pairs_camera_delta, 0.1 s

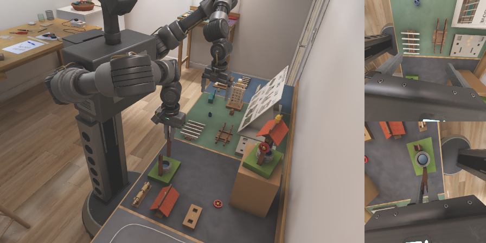R -52 61 1001, -6 80 60, -92 -28 28, 13. L 149 -128 1137, -6 80 60, 83 37 -41, 110. Base. Camera 823, 6 -80 -60

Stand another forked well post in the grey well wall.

R: position x=+1 y=+8 z=+6 rotation rx=-0.1 ry=+0.0 rz=+0.0 grip=-6 | L: position x=+0 y=+0 z=+0 | base forward=+0 left=+0 turn_left=+0.0
